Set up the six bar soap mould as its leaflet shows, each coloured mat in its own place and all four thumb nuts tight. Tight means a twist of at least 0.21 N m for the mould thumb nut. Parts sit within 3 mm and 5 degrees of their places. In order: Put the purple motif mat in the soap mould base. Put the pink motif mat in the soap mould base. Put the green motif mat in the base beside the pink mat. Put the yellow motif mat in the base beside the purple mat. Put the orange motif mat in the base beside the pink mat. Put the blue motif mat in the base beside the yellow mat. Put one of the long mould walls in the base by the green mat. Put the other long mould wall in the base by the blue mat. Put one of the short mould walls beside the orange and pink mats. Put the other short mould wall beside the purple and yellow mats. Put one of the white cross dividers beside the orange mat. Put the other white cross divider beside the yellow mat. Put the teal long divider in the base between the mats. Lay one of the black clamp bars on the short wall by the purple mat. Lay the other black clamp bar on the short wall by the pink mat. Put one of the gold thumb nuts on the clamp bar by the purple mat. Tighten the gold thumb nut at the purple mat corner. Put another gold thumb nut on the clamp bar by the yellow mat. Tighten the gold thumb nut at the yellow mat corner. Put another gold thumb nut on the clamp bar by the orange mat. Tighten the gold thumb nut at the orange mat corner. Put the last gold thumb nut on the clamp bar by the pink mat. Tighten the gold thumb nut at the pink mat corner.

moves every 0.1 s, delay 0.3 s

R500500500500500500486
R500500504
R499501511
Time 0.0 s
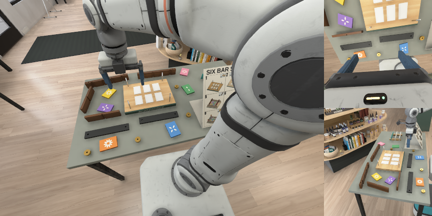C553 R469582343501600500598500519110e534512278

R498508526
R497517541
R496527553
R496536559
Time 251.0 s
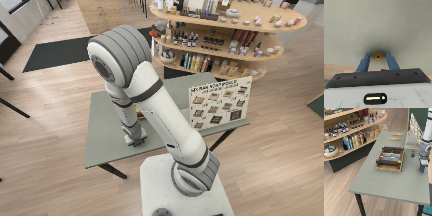C553 R469684322501600500588499547043e483534312

hold
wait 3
R500492500
R500483500
R501471500
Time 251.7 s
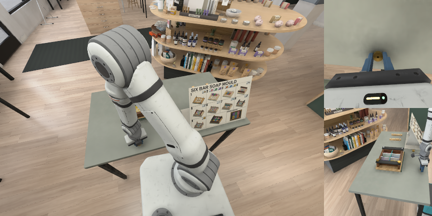C553 R469684322501600500588499547025e483534312

R502463500500498500500
R504457505500493500500
R507457511500486500500
R512462519500477500500
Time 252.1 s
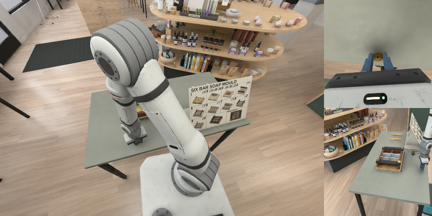C553 R469678322501600500588500547025e488529309

R517470526500468499500
R520482530500462499500
R521493532500459499500
R521499533500458500500
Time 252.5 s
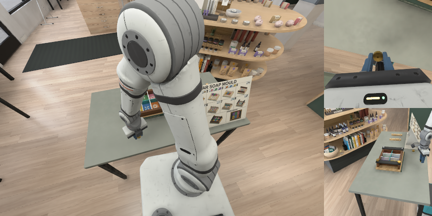C553 R471661327500600500578500563025e505520300

R521500534501458500500
R522501534501458500500
R522501533501457499500
R522501533501457499500
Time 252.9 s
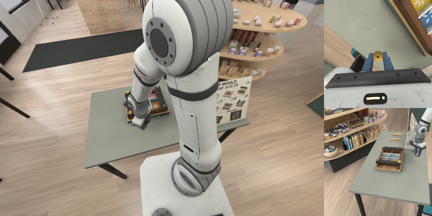C553 R480656339500600499532501595025e512518303

R522500533501458499500
R522500533500458500500
R521501533500458500500
R521501533501457500500
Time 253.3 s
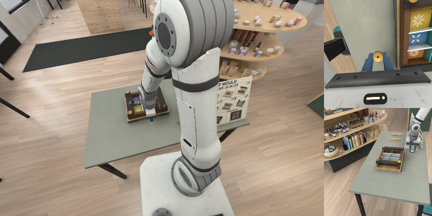C553 R488656353500600499472501596025e515520309

R522500533501457499500
R522499532501458499500
R520500531500460500500
R516503526500467500500
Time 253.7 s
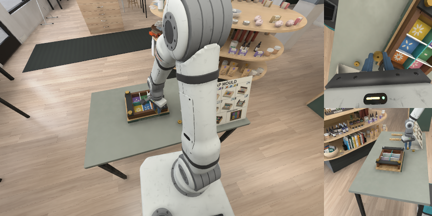C553 R497657366500600499423500564025e518522317

R513506520500475500500
R508509512501484500500
R504510505501492500500
R501506501
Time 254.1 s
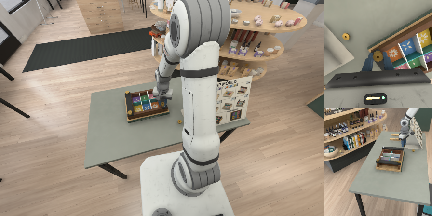C553 R505657379500600499401500514025e521525324

hold
hold
R500500500500500500504
R499501500
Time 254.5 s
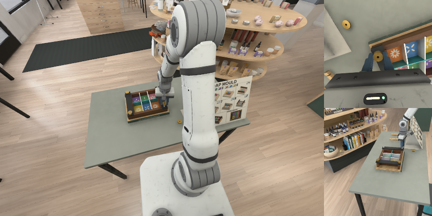C553 R507661382500600500400500498025e521527328

R499502500
R499503500
R500505500
R500505500
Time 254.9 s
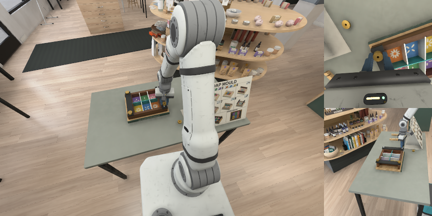C553 R507661382500600500400500498025e521528328

R500506500
R500506500
R500505500
hold
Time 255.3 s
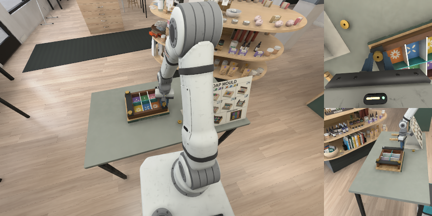C553 R507663382500600500400500499025e521528330

R500500500
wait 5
R500500500500503500500
R500500500500519500500
R500501500500537500500
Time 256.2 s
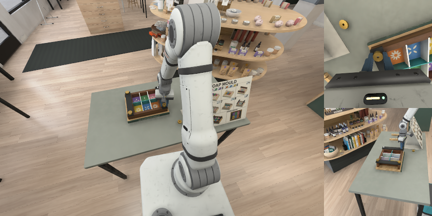C553 R507664382500600500400500499025e520529331

R500501500500547500500
R500502500500548500500
R500501500500548500500
R500501500500549500500
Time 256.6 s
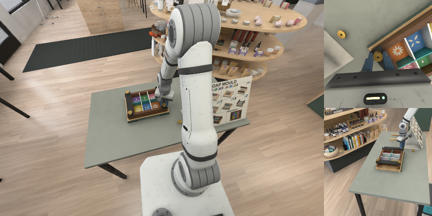C553 R507664382500600499403500524025e520529331

R500502500500549500500
R500502500500549500500
R500501500500548500500
R500501500500548500500
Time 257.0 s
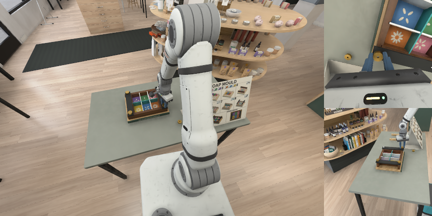C553 R507665382500600499448501585025e520529331

R500502500500549500500
R500502500500549500500
R500501500500549500500
R500501500500549500500
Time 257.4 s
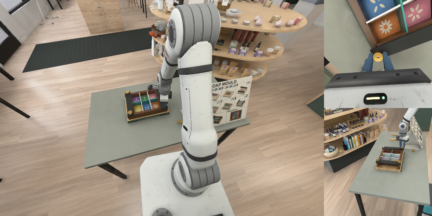C553 R507665382500600499514501599025e520529331

R500502500500549500500
R500502500500548500500
R500501500500548500500
R500501500500549500500
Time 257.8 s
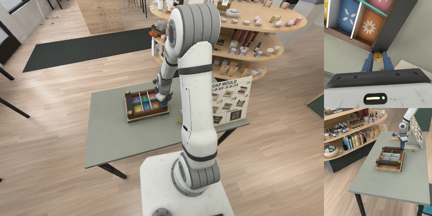C553 R507665382500600499574500567025e520529331

R500502500500549500500
R500502500500549500500
R500502500500548500500
R500502500500548500500
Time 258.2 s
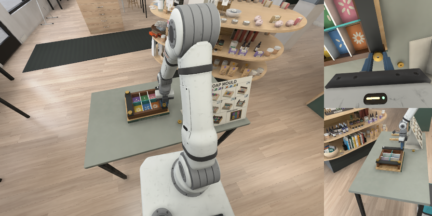C553 R507665382500600499600500504025e520529331

R500501500500549500500
R500502500500549500500
R500502500500549500500
R500502500500548500500
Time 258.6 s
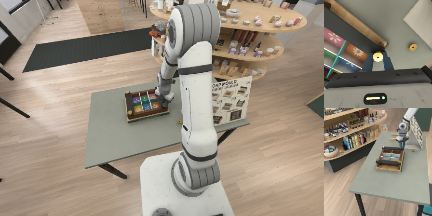C553 R507665382500600499580499440025e520529331

R500501500500548500500
R500502500500549500500
R500502500500549500500
R500502500500549500500
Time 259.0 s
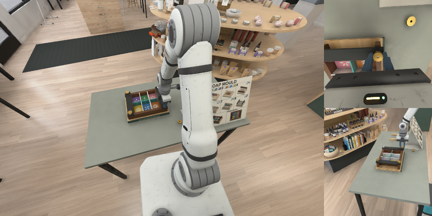C553 R507665382500600499523499403025e520529331

R500502500500548500500
R500502500500548500500
R500502500500549500500
R500502500500540500500
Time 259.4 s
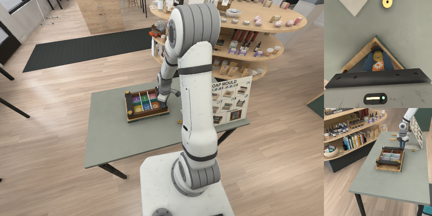C553 R507665382500600499455499411025e520529331

R500502500500522500500
hold
hold
R500501500500475500515
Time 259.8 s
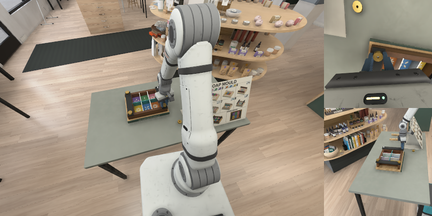C553 R507665383500600499412500452025e520529331

R500502500500450500509
R500502500500437500500
R500501500500436500500
R500499500500436500500
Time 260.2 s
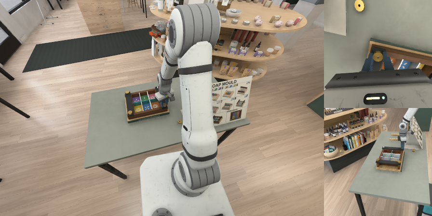C553 R507665382500600499417500445025e520529331

R500499499500437500500
R500500500500437500500
R500500500500437500500
R500500500500437500500
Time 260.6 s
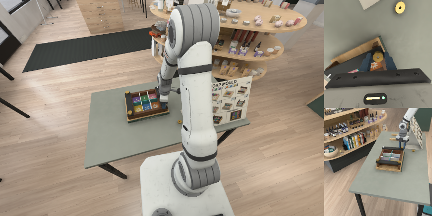C553 R507665382500600499503499400034e520530332

R500500500500438500500
R500500500500438500500
R501500500500437500500
R501499499500437500500
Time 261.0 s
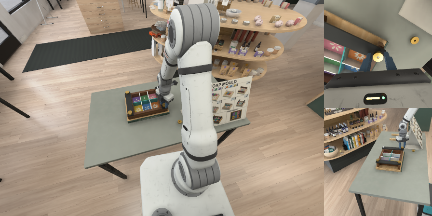C553 R507665382500600499573500431034e520530331

R500499499500437500500
R500500500500437500500
R500500500500437500500
R500500500500437500500
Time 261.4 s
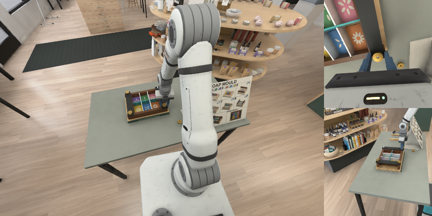C553 R507665382500600499597500524034e520530331

R500499500500437500500
R500500500500437499500
R500500500500437500500
R500500500500437500500
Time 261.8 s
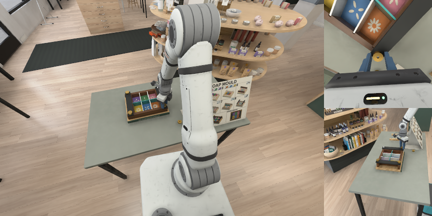C553 R507665382500600499541501591034e520530331

R500499500501438500500
R500499500501438500500
R500500500500445500486
R500500500500486500500
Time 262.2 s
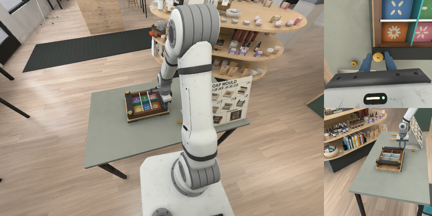C553 R507665382500600499455501589034e520530332

R500500500500532500500
R500500499500558500500
R500500499500563500500
R500500499500563500500
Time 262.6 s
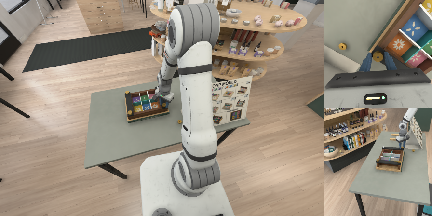C553 R507665382500600499416501555034e520530331

R500500500500563500493
R500500500500563500504
R500500500500563500500
R500500500500563500500
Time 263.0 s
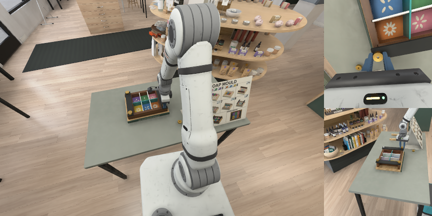C553 R507665382500600500497500600026e520529331

R500500500500563500500
R500500500500563500500
R500500499500563500500
R500500500500563500500
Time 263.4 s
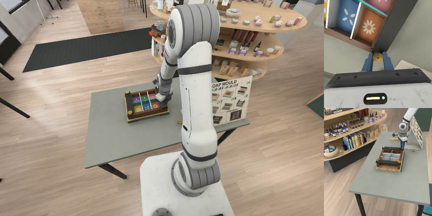C553 R507665382501600499569500573025e520530331

R500500500500563500500
R500500500500563500500
R500500500500563500500
R500500500501563500500
